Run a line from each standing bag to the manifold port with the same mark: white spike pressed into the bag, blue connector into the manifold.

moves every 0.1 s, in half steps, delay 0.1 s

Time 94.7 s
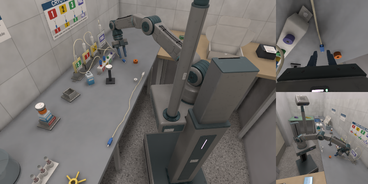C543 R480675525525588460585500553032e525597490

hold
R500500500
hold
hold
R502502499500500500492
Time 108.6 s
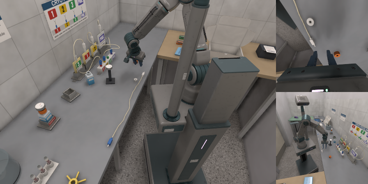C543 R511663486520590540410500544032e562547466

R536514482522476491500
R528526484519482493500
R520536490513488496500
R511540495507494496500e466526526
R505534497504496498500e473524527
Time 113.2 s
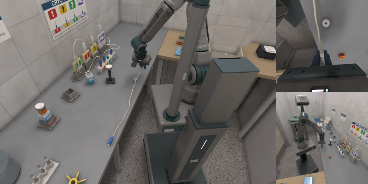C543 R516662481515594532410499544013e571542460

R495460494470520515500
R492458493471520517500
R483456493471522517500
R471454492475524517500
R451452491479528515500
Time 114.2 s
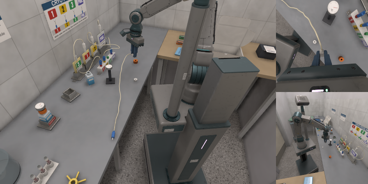C543 R495637477489599492441500581013e579542462

R411446491490536516500
R411446491493536517500
R411446491494534519500
R411448493494534519500
R412452495495534521500
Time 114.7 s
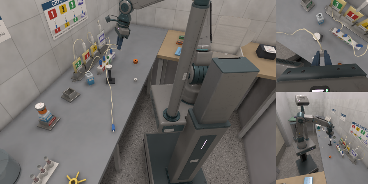C543 R472623476472596491469500595013e571543462

R412462495496534522500
R414476494496532527500
R417492495496528529500
R420506497497526530500
R421514499500524531500
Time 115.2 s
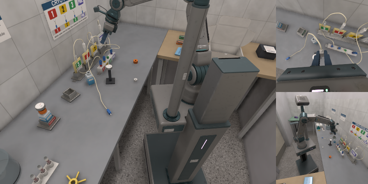C543 R450617475451587498497500600013e562545461

R421518499501524533500
R421518499504524534500
R422518501504526534500
R425516502505524533500
R426516504505520527500
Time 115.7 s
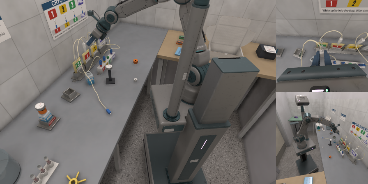C543 R429621476430570513519501598013e549546453

R429516506505516522500
R434518511505512515500
R439520513504508509500
R454520514
R469520513
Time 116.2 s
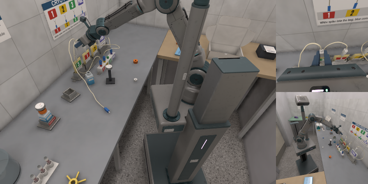C543 R411626477423559524530500595013e533552443

R484514508501500502500
R495512503
R500508500
R502506499
hold
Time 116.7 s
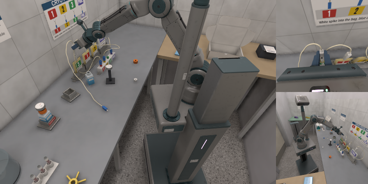C543 R408630479422558524530500595013e530554443

hold
hold
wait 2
R504504500
R505508497
R504510496
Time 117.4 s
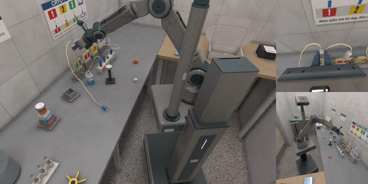C543 R409631479422558524530500595013e530554442

R504510496
R503512496
R501510497
R496510496
R493508499
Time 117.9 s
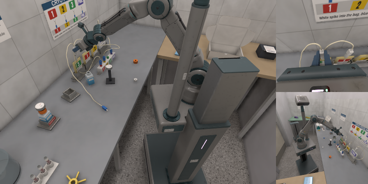C543 R409633477422558524530500596013e528555441

R492504502
R491500504
R490498503
R490500503
hold
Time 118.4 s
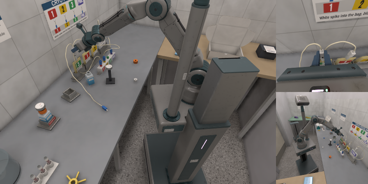C543 R406634478422558524530500595013e527557442

R500502500
R500504500
R500508500
R500510500
R502514499
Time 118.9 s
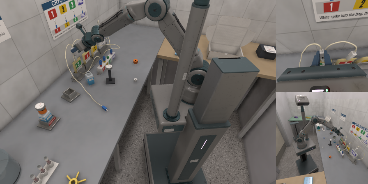C543 R406635478422558524530500595013e526557441

R500520500
R500524500
R500530500
R500534500
R500540500
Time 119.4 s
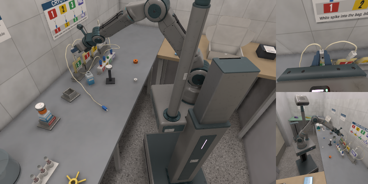C543 R406635478420555525530500596013e525557439

R500544500
R496504502500500500500
hold
hold
hold
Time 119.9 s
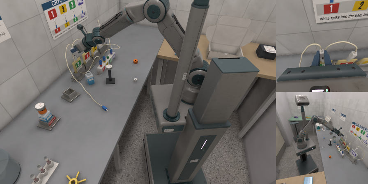C543 R406635478420555525529500596013e525557439

hold
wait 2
R498502501
R498500501
R496500502
R495498503
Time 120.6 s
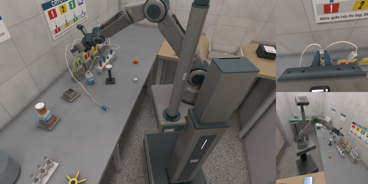C543 R406635478420555525530500596013e525557439

R496500502
R498502501
R500504500
R500508500
R500510500
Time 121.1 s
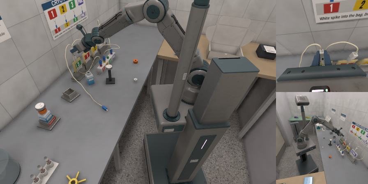C543 R405636479420555525530500596013e524558439

R500512500
R500512500
R500514500
R500512500
R500512500
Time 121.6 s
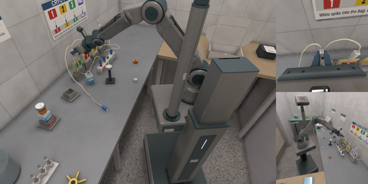C543 R405639479420555525529500596013e523559438

R500512500
R500512500
R502516499
R500520500
R500526500
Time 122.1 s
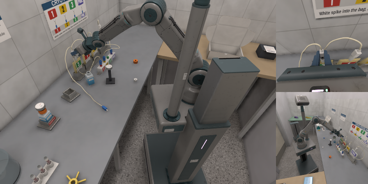C543 R405640479419553525529500596013e521560437

R500530500
hold
R500526500
R500520500
R500516500
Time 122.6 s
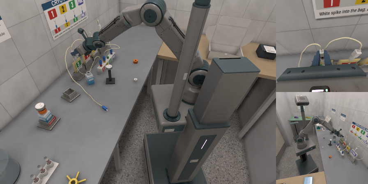C543 R405639479419553525529500596013e521560437

R503514501
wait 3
R500514500
R500518500
R500524500
R500528500
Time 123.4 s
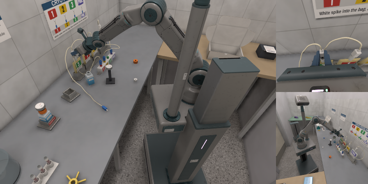C543 R405640479419553525529500596013e521560437

R500534500
R500538500
R500544500
R500548500
R500554500
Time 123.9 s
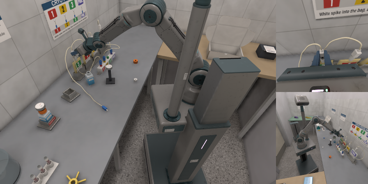C543 R405639479418551525529500596013e521561436

R500558500
R500564500
R500568500
R498574501
R498578501
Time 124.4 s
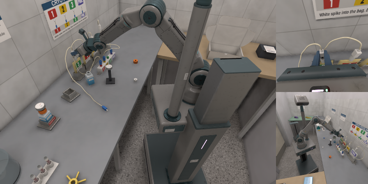C543 R405640479417549525529500596013e519562435

R501578502
R495506503500500500500
hold
R492506502
hold
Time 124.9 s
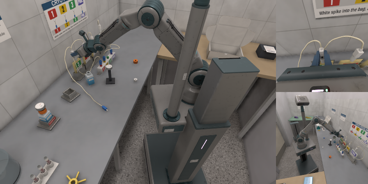C543 R403641479416548525529500596013e519562434

hold
hold
R500502500
R500496500
R500486500
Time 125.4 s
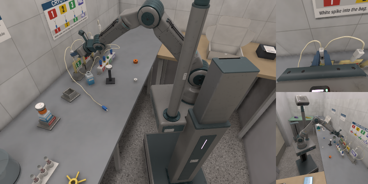C543 R403641479417549525529500596013e519562435

R500476500
R503472501
R504476500
R510482497
R516488496
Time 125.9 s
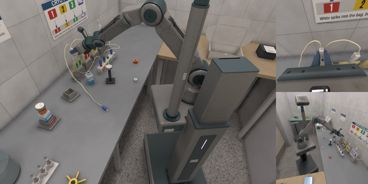C543 R404636479417549525529500596013e523559436

R515494495
R512494496
hold
hold
hold
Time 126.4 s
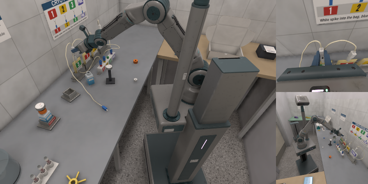C543 R407634478417549525529500596013e525557435

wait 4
R502502499502500504500
R502502499502500508500
R502500499503500510500
R503498501503500510500
hold
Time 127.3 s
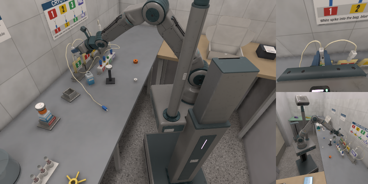C543 R407634478414545526529500596013e523557431

hold
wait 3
R500502500
R500506500
R500508500
R500510500
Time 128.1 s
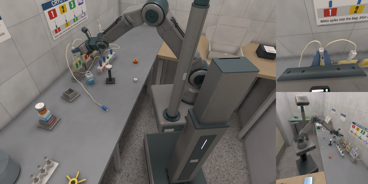C543 R407635478414543526529500596013e523558431

R500510500
R501512502
R501512502
R503512501
R502512499
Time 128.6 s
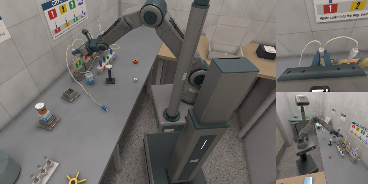C543 R407637478413543526529500596013e521559431

R500516500500500500500
R500520500
R498522501
R500518500
R500524500
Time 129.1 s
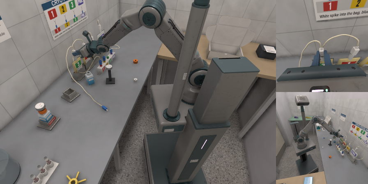C543 R407639478413542526529500596013e520560430

R498528501
R498534501
R498538501e485516492
R498542501e482518491
R496504502499500498500e503498505
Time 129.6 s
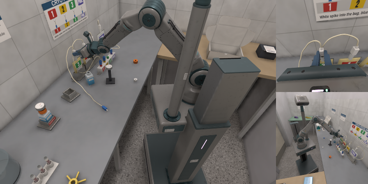C543 R407639478412539526528500596013e519561429

R496504502499500494500
hold
R498504501500500500500
hold
hold
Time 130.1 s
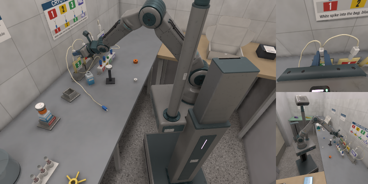C543 R407639478413542526528500596013e520560430

R500506500499502498500
R500510500
R500514500
R500518500
R500522500
R498526501
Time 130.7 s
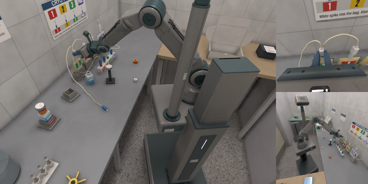C543 R407639478413541526529501596013e520560430

R498530501500500496500
R498534501
R498538501
R498540501
R498544501
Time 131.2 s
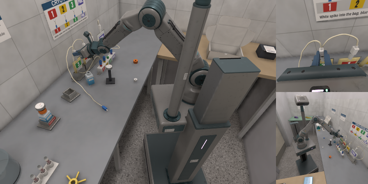C543 R407639478412539527529500596013e519561429

R498548501
R498552501
R498556501
R498560501
R498564501
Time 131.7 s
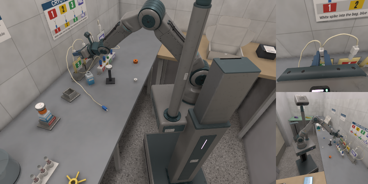C543 R407639478411537527529500596013e518562429

R493506504499500498500
hold
R492494502
hold
hold
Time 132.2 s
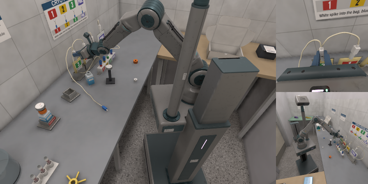C543 R407640478412539526529501596013e519561430

hold
hold
R497498499502500504510
R497498499502500504507
R498500501
hold
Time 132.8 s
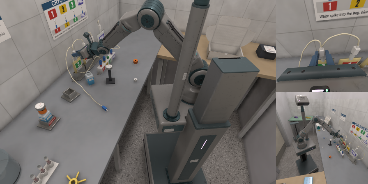C543 R406640478411538527529500596020e519562429

R501496502
R502490499
R502484499
hold
hold
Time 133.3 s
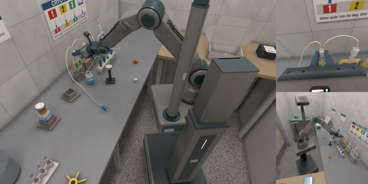C543 R407638478411537527529500596020e520560429

hold
R500500500500500500480
hold
hold
hold
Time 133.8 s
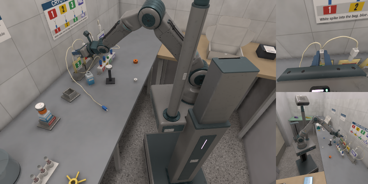C543 R407638478411538527529500596013e520560429

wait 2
R500502500
R500504500
R500508500
R500512500
R500516500
R500520500
R500524500
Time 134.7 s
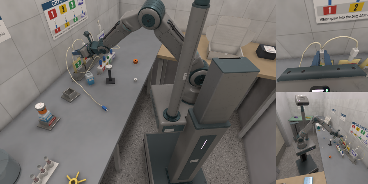C543 R407638478411536527529500596013e519561429

R498526501
R500528500
R498532501
R498536501
R498538501
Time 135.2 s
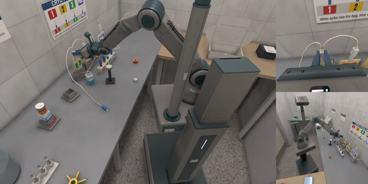C543 R407639478410535527529500596013e518562429

R498542501
hold
R495504503500500500500
R495504503499500498500
hold
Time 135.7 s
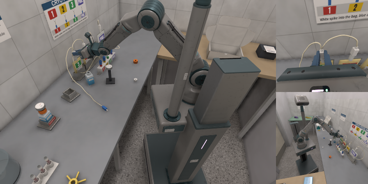C543 R407638478410534527529500596013e519561429

hold
hold
hold
R498500501500500500500
hold
hold
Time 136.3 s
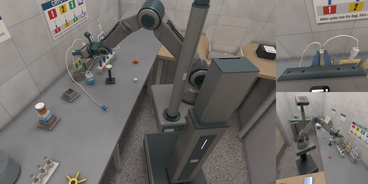C543 R407638478410535527529500596013e519561429

hold
R500500500500500500500
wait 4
R500500500500500500519
hold
hold
hold
R504498500
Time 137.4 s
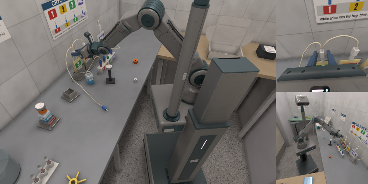C543 R407638478410536527529500596032e519561429

R511496499501500502500
R524490495
R541480488499502498500
R556472483498504492500
R566470480495506485500
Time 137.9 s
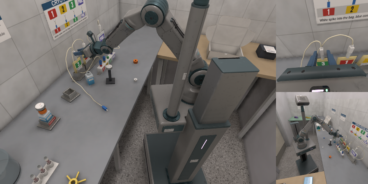C543 R414635476411537528530500595032e526555427

R567474482493508477500
R565480483489512470500
R563488479487514466500
R561498474487514464500
R558508469486514462500
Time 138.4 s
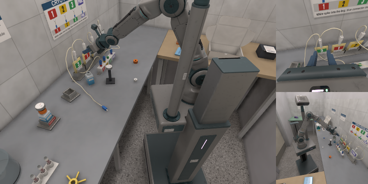C543 R431630470427560531540501592032e541545423

R555516463484514463500
R555522459485514465500
R554526457483514466500
R553524453483514466500
R553524453481514467500
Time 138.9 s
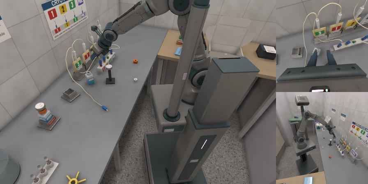C543 R445636460452583528551501586032e546542420

R552524452481514467500
R551524454478514466500
R543526452478514466500
R530530449478514469500
R516532443478514469500
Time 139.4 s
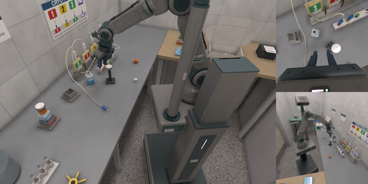C543 R456642447480597515561501579032e544544420

R504534442476514470500
R496536444477512471500
R494536443475512472500
R494534438475514472500
R495534440475514472500
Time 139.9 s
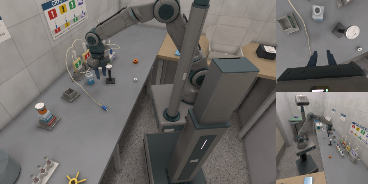C543 R455652431506600494571500571032e529552420

R499534440473514473500
R503532440471514474500
R510528439472514476500
R516526438470514477500
R520526438470512477500
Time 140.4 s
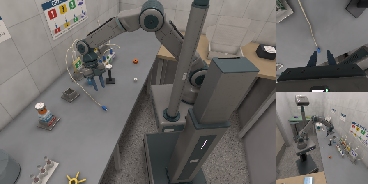C543 R456660415525591468579500561032e518562423

R524528441471512479500
R520534447475512481500
R517540458479510486500
R511546472484506490500
R505544484490504494500
